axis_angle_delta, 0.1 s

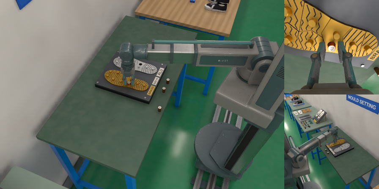R 598 335 906, -1 0 -100, -86 -51 0, 28. Base. Camera -13 1063 2009, 36 -50 -79, -82 -58 -1

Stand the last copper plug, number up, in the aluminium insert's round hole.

position: -0.2 0.1 2.5; gripper: 3.7
base: 0.0 0.0 0.0
